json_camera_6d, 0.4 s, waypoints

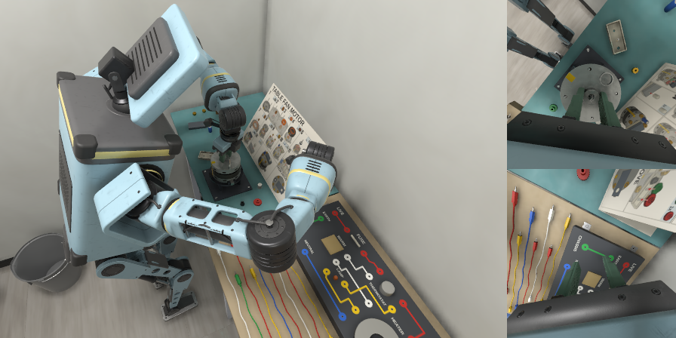R 172 104 959, -3 67 74, 48 -64 60, 42. L -105 -48 1110, -18 55 81, 62 -57 53, 27. Base. Camera 1794, 3 -66 -75
{"right": {"position": [0.172, 0.104, 0.959], "rotation": [-0.876, -0.374, 0.304, 0.481, -0.639, 0.600], "gripper": 0.042}, "left": {"position": [-0.105, -0.048, 1.110], "rotation": [-0.760, -0.604, 0.242, 0.624, -0.572, 0.532], "gripper": 0.027}, "base": [0.000, 0.000, 0.000]}

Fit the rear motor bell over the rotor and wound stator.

{"right": {"position": [0.172, 0.104, 0.959], "rotation": [-0.876, -0.376, 0.302, 0.481, -0.639, 0.600], "gripper": 0.042}, "left": {"position": [-0.104, -0.045, 1.113], "rotation": [-0.759, -0.604, 0.242, 0.625, -0.572, 0.531], "gripper": 0.001}, "base": [0.000, 0.000, 0.000]}
